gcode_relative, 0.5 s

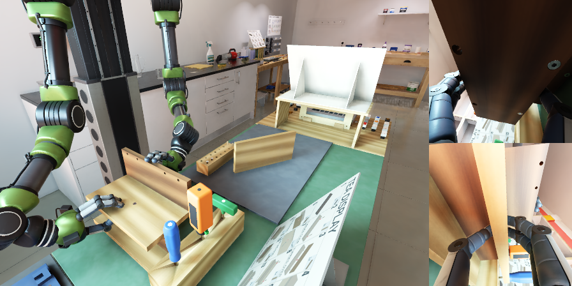R 436 -337 97, 26 97 0, 0 0 100, 8, tips 0 -12 144, 12 13 146, -12 13 146. L 466 -232 144, 34 -93 13, 0 -14 -99, 116, tips 0 68 145, 12 -65 148, -12 -66 147. Base. Camera 932 -538 534, -55 70 -46, 79 61 -1

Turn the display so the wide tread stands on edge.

T1 G91 G1 X0.0 Y0.0 Z0.0 A0.0 B0.0 C0.0 S0.0
T2 G91 G1 X0.0 Y0.0 Z0.0 A0.0 B0.0 C0.0 S125.3
T2 M100 (thumb) 0.0 0.0 1.1
T2 M100 (index) 0.0 -1.2 -1.1
T2 M100 (middle) 0.0 0.3 0.0
